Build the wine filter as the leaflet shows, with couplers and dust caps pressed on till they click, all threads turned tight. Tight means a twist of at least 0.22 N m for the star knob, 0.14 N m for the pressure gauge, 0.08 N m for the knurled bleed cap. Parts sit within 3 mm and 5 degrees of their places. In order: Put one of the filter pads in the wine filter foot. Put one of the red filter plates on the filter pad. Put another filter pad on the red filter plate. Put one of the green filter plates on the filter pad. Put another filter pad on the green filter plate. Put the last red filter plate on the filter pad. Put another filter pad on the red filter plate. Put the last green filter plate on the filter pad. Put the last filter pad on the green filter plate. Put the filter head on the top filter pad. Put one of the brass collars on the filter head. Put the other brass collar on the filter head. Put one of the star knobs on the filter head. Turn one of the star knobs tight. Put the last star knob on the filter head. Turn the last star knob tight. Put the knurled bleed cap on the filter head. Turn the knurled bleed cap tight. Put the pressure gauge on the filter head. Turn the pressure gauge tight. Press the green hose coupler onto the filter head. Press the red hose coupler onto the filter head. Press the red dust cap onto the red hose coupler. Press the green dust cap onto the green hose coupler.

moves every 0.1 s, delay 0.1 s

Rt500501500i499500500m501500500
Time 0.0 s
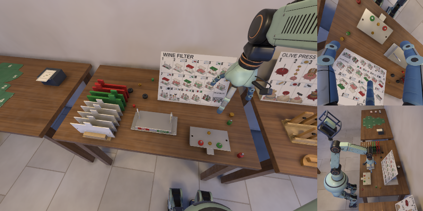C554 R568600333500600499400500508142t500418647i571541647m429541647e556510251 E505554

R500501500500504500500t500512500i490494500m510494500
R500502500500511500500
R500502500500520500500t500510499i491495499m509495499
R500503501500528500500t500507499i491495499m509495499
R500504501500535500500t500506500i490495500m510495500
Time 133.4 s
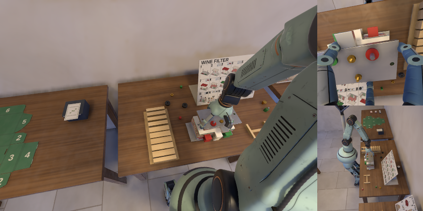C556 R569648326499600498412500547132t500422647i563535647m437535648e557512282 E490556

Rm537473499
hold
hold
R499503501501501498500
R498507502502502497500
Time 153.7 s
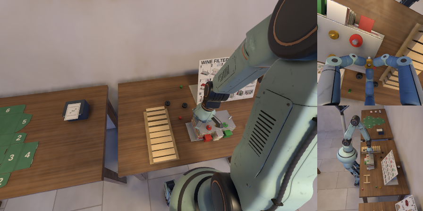C556 R555658328500600498400500499016t500482632i513507631m486506631e552517291 E490556

R500509500
R500511500
R500509500t500504498i497497498m503497499
R500505500t500501499i499499499m501499499
R500502500t500499500i501501500m499500500
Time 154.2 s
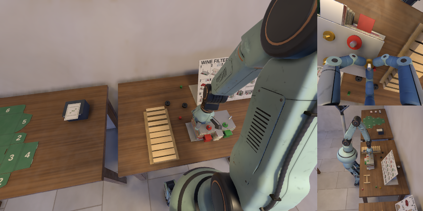C556 R555662328500600498400500499016t500482632i513507631m486506631e552519295 E490556

Rt500497500i503502500m497501500
Rt500496500i504502500m496502500
hold
hold
hold
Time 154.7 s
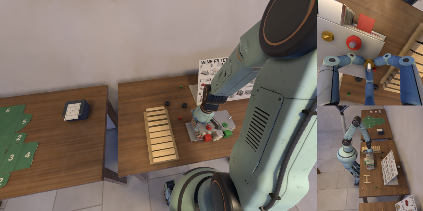C556 R555662328500600498400500499025t500477632i517509631m483508631e553519296 E490556

R500498500t500497500i503502500m496503500
R500488500i504502501m496503501
R501477501t500498501i503502501m497503501
R506473510500501500500t500500501i502502501
R511475522500503500500
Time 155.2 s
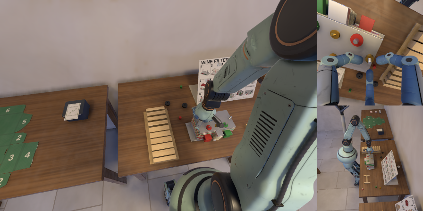C556 R555656329500600499400500499033t500474632i521512632m479511632e552516291 E490556

R515478532500506500500m499501500
R518479535500507501500
R516482530499507501500
R512485522500506500500
R506492512
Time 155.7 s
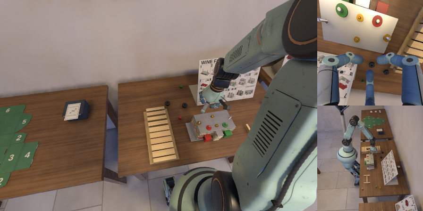C556 R563644344499600498401499510034t500475633i522513632m478512632e555516289 E490556

hold
R500500500500500500500
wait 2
B500498500
B501495500
B501491500
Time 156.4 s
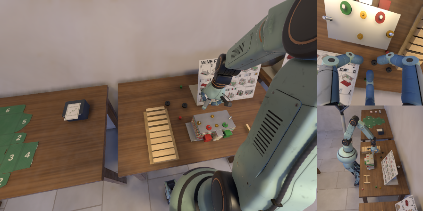C556 R565643346499600498401499512034t500475633i522513632m478512632e556516289 E490556

B501488500
B501484500
B502481500
B502478500
B503475500
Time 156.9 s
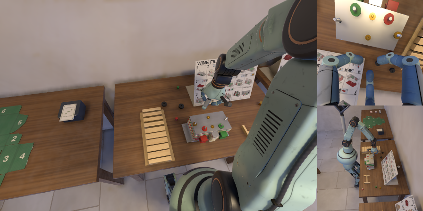C556 R564643346499600499401499512034t500475633i522513632m478512632e556516290 E490556

B503473500
B503471500
B503468500
B503466500
B504465500
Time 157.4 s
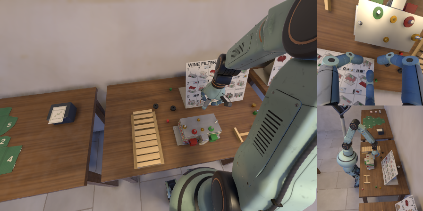C556 R565643346499600499401499512034t500475633i522513632m478512632e556516290 E490556

B504464500
B504462500
B504462500
B504462500
B504462500
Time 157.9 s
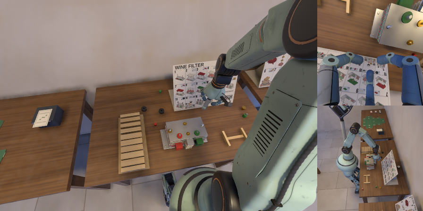C556 R564643346499600499401499512034t500475633i522513632m478512632e556516289 E490556

B504462500
B503463500
B503464500
B504464500
B504467500
